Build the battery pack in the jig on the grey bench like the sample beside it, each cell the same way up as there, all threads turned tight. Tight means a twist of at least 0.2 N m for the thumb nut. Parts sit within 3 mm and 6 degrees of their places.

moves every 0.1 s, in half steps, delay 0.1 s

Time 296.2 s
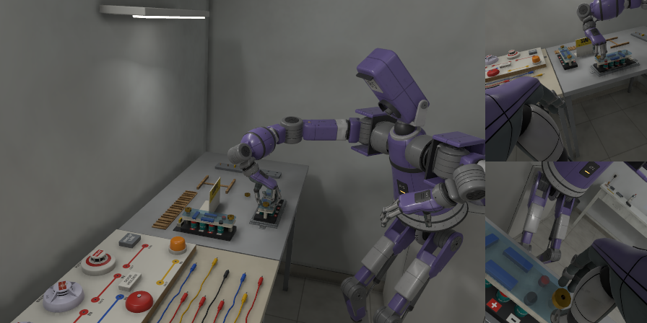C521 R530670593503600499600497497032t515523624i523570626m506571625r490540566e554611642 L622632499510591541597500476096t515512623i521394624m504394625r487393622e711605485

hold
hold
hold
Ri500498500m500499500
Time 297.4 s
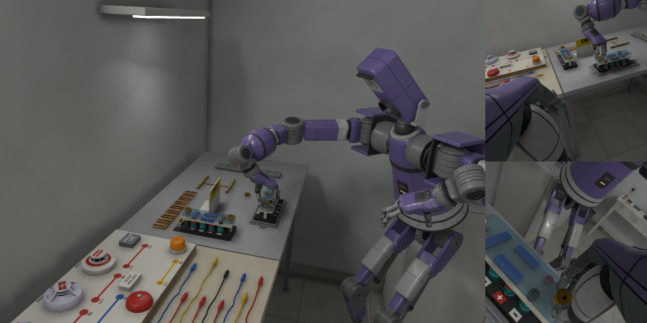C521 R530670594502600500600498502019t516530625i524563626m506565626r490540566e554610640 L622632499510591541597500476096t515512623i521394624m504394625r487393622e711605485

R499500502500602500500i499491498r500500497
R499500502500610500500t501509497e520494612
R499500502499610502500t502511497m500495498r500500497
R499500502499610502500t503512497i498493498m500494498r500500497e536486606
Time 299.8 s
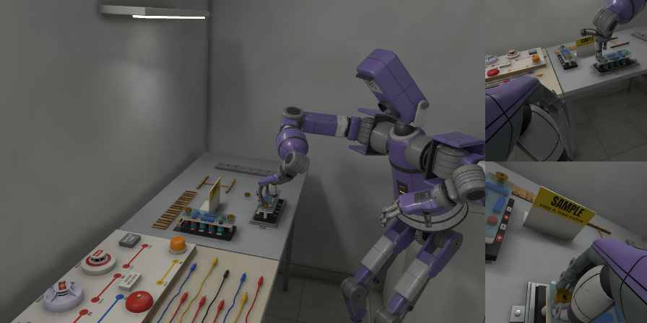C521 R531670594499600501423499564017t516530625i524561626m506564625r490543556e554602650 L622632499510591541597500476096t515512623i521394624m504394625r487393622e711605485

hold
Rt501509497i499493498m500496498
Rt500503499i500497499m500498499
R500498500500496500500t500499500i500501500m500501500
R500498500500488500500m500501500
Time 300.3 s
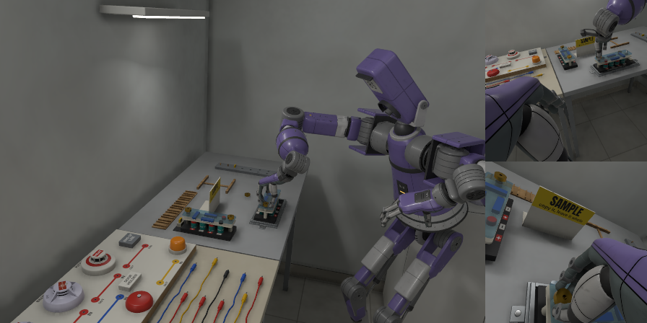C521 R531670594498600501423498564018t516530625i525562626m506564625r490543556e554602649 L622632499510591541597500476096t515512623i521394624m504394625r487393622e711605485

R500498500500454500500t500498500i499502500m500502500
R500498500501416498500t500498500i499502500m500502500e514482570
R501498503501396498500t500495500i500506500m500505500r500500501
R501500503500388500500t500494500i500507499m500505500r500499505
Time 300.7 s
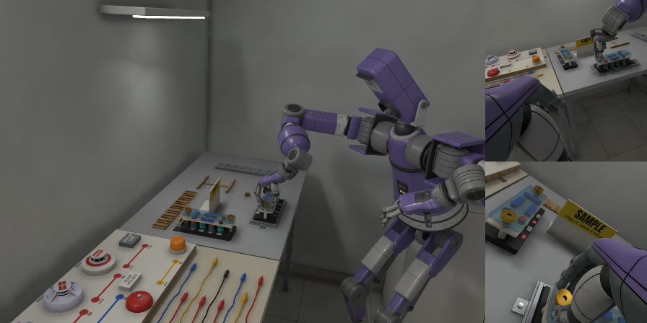C521 R531670594499600500404499527023t516527625i524565626m506567626r490543556e556601657 L622632499510591541597500477096t515512623i521394624m504394625r487393622e711605485

R501502503500386500500t499496500m500503500r500497506e539498603
R499500502498388499500r500497507
R499498502498400499500r500499505
R498500504498410499500r500500504e523488541
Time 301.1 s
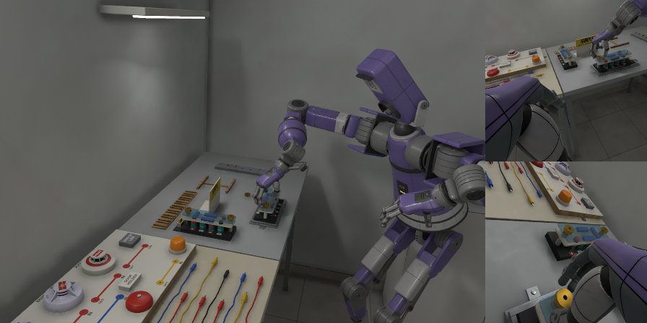C521 R531670594499600500415499448033t515523625i524571625m506571626r490540563e563600677 L622632499510591541597500476096t515512623i521394624m504394625r487393622e711605485

R497502501498422499500i500499500
R496500500498432499500
R497500501498436499500
R497498501500438500500e497518497
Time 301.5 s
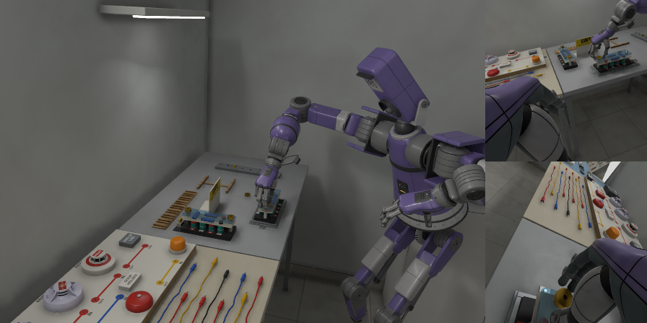C521 R531670594500600499455499411033t515522625i524570625m506571626r490540566e566598683 L622632499510591541597500476096t515512623i521394624m504394625r487393622e711604485

R497500501500436500500
R500502500500432500500
R500498500500420500500
R500500500500406500500
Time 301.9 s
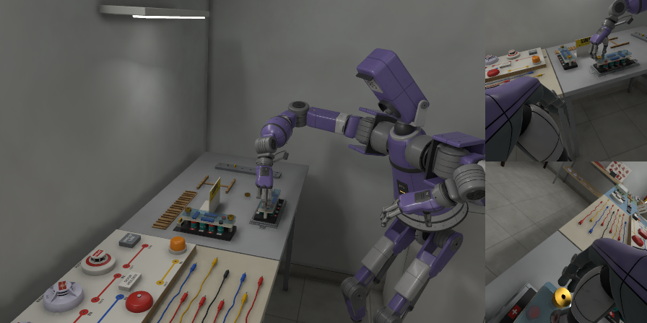C521 R530670594500600499501499400033t515523625i524570625m506571626r490540566e565602681 L622632499510591541597500476096t515512623i521394624m504394625r487393622e711605485

R501500498498394499500e464520424
R501500498498388499500
R499498497500386500500
R499500497500386500500e472508382
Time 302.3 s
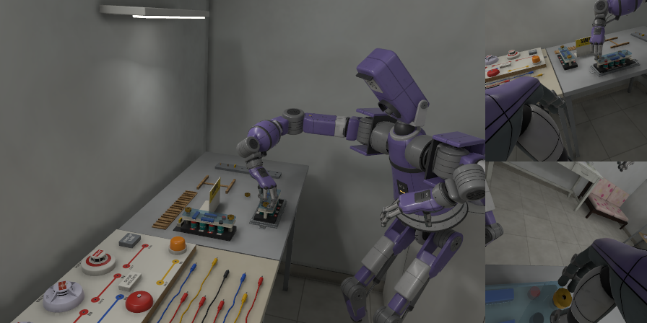C521 R530670594501600498571498429033t515523625i524570625m506571626r490540566e558607666 L622632499510591541597500476096t515512623i521394624m504394625r487393622e711605485

R498502499502386501500
R498502499502386501500e490498386
R500502500504416502500
R497500501504458502500
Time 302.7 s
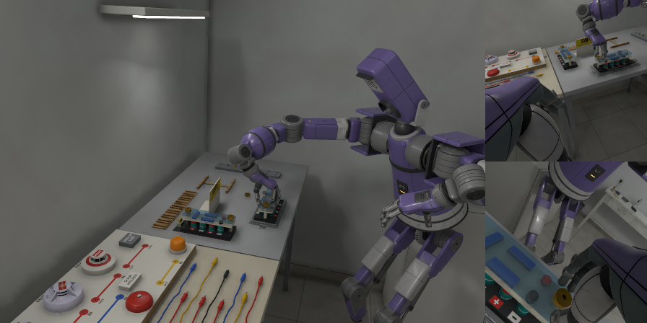C521 R530670594503600498600497502033t515523625i524570625m506571626r490540566e554609643 L622632499510591541597500476096t515512623i521394624m504394625r487393622e711605485

hold
hold
R500500500
hold
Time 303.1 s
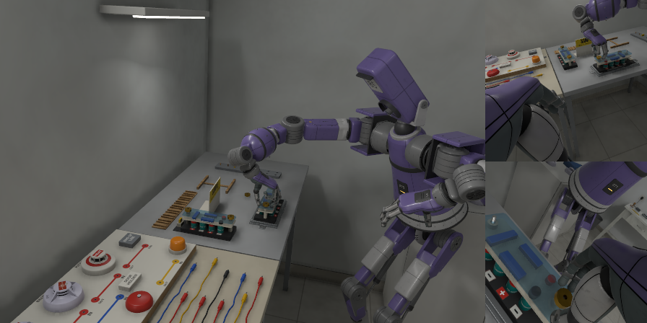C521 R530670594502600500599498512033t515523625i524570625m506571626r490540566e554609638 L622632499510591541597500476096t515512623i521394624m504394625r487393622e711605485

Rt500505500i500497500m500496500
Rt500506500i500495500m500494500
R500500500500502500500t500506500
R500500500500504500500t500506500i500495500m500494500
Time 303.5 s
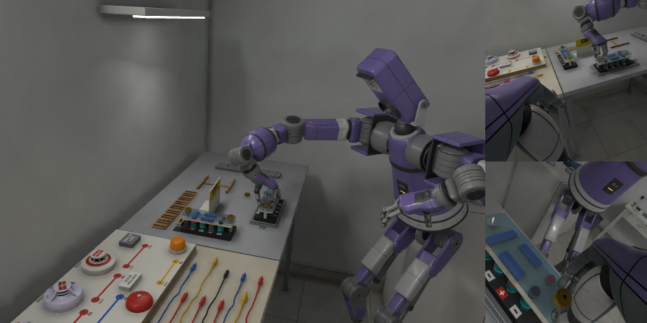C521 R530670594502600500599498512025t515527625i524567625m506566626r490540566e554609638 L622632499510591541597500476096t515512623i521394624m504394625r487393622e711605485

R500500500500504500500t500505500i500495500m500499500
R500500500500504500500i500495500
R500502500500512500500t500503499i499499500m500497499
R500502500500548500500t500508498i499498499m500494498r500500499
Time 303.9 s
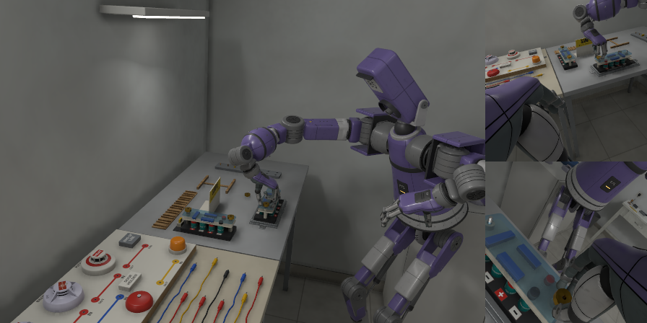C521 R530670594502600500600498508020t515530625i524563626m506566626r490540566e554609638 L622632499510591541597500476096t515512623i521394624m504394625r487393622e711605485

R499502502500584500500r500500497e503498576
R499502502500604500500t501509497i499497498
R502500501500608500500t502509497i499496499m500494498r500500497
R502500501499614502500t502510497i499495499r500500497e527488615
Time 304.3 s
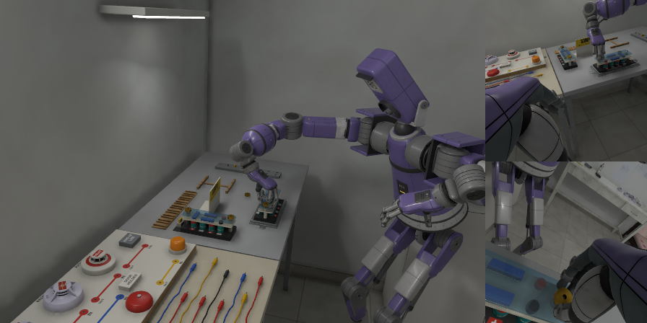C521 R530670594501600500586499450018t514531625i524564625m507564626r490540563e554609652 L622632499510591541597500476096t515512623i521394624m504394625r487393622e711605485

R502500501499612502500t502511497m499493498
R501502503499614502500t502512497r500501497
R499502502500608500500r500501497e538466576
R500500500497594501500
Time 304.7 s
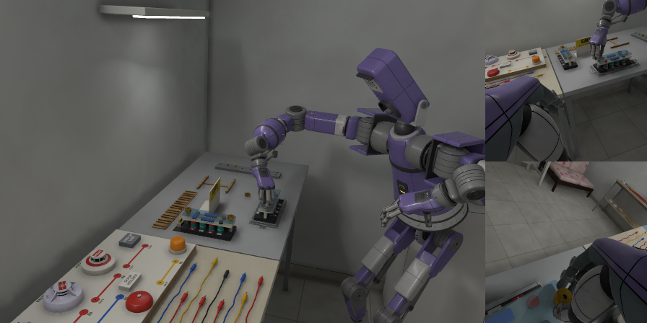C521 R530670594500600500522500402018t515531624i524564625m506564626r490541560e561606674 L622632499510591541597500476096t515512623i521394624m504394625r487393622e711605485

R500502500497576501500i499494498r500501498
R503502499500566500500
R503500499500564500500
R503500499500566500500r500501499e503500508
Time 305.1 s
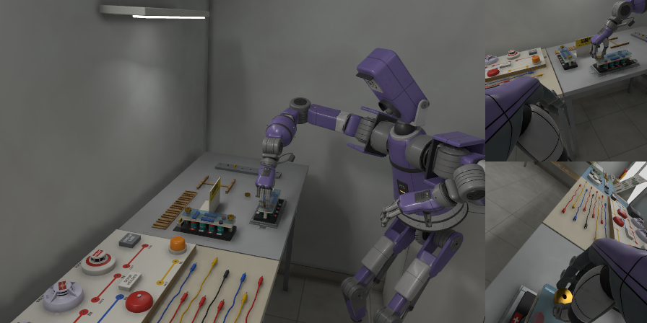C521 R531670594499600499467499406017t515531624i524563625m506563626r490542557e566599682 L622632499510591541597500476096t515512623i521394624m504394625r487393622e711605485

R500502500500570500500
R500502500500574500500
R501500498500580500500e483502470
R499500497500594500500
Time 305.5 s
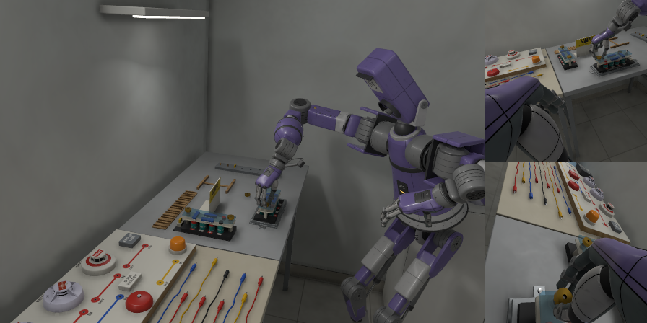C521 R531670594499600499425499434017t515531624i524563625m506564626r490543556e566600682 L622632499510591541597500476096t515512623i521394624m504394625r487393622e711605485

R499500497502608501500
R499500497502614501500e458498404
R498500499502612501500
R500498500502612501500e470506392
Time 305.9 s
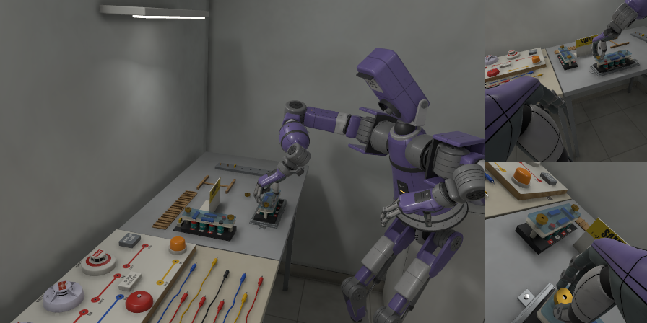C521 R531670594499600499400499506017t514531624i524563625m506563626r490543556e559600668 L622632499510591541597500476096t515512623i521394624m504394625r487393622e711605485

R501500498502602501500
R503498499504564502500
R503498499503522499500
hold
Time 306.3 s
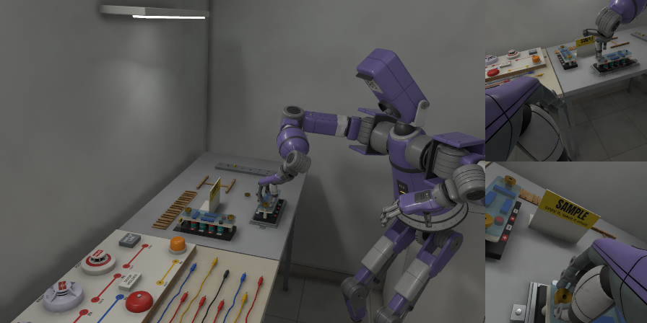C521 R531670594498600501419498559017t515531624i524563625m506564626r490543556e555602651 L622632499510591541597500476096t515512623i521394624m504394625r487393622e711605485

hold
Rt501508498i499496499m500496498
R500498500500498500500t500502500i500499500m500499500
R500498500500496500500t500499500i500501500m500501500
R500498500500490500500t500499500i500501500m500501500
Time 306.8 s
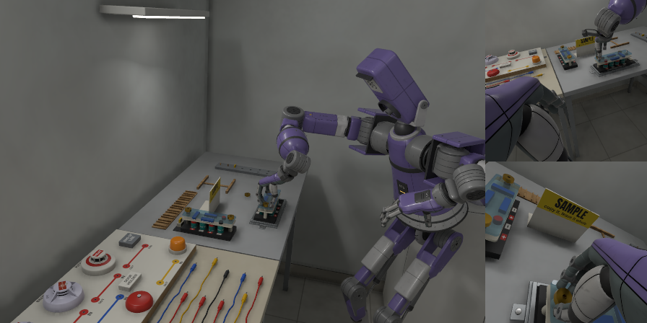C521 R531670594499600501419498559018t515531625i524564625m505564626r490543556e554602651 L622632499510591541597500476096t515512623i521394624m504394625r487393622e711605485

R499498502500456500500t500498500i500502500m500502500e507488534
R499498502500418500500t500498500i500502500m500502500
R501498503500396500500t500493500i500506500m500506500r500499502e525490590
R501500503500390500500t500493499i500504500m500505499r500499505
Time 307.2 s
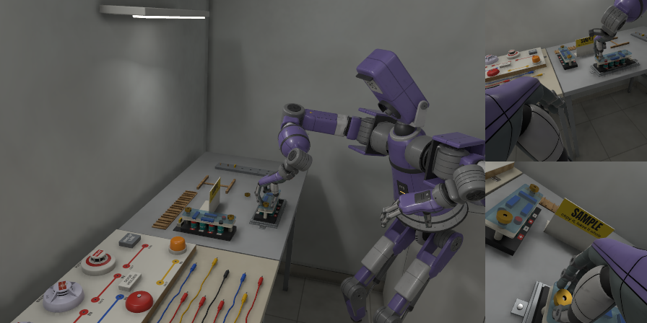C521 R531670594498600501405498532023t515528625i524566625m505566626r490543556e556600658 L622632499510591541597500476096t515512623i521394624m504394625r487393622e711606485

R501502503501388498500t500496499m501503499r500499505e540498601
R502502501499392497500t500499500r500499506
R500498500498402499500r500499505
R499500502498412499500t500501500i499501500e523486537 Le502500501
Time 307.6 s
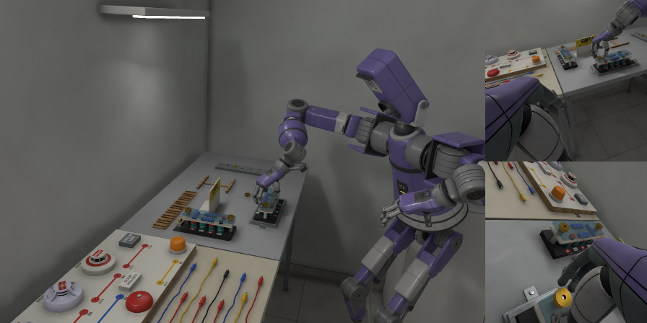C521 R531670594499600500411499454033t515522624i524570625m506571625r490541562e563600677 L622632499510591541597500476096t515512623i521394624m504394625r487393622e711605485

R499500502498422499500
R497498501498430499500r500500501
R497500501498436499500
R496500500498438499500e496530498 Le501500498
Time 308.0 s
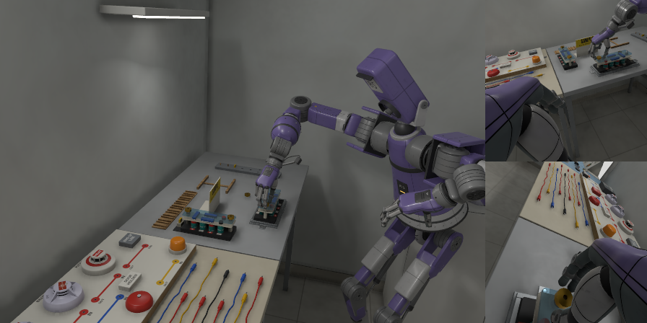C521 R531670594499600499452499412032t515523624i523571625m506571625r490541565e566597683 L622632499510591541597500477096t515512623i521394624m504394625r487393622e711605485

R498502499500434500500e492554494
R499502502500428500500
R500500500500412500500
R501498498498396499500
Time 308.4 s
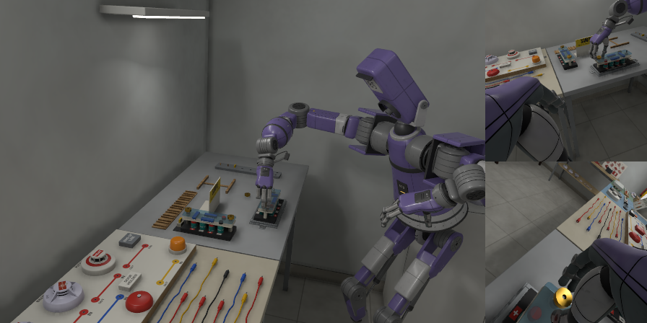C521 R530670594500600499498499400032t515523624i523571625m506571625r490541566e565605681 L622632499510591541597500476096t515512623i521394624m504394625r487393622e711605485

R502500496498388499500
R499500497500390500500
R500500500500390500500
R500500500500388500500e474500383
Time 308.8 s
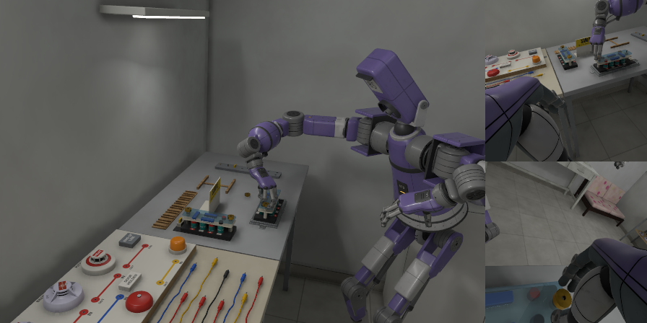C521 R530670594501600498568498427032t515523624i523571625m506571625r490541566e557610665 L622632499510591541597500476096t515512623i521394624m504394625r487393622e711605485

R501502498502386501500
R499502497504396502500e493492398
R500504500504434500500
R497498501
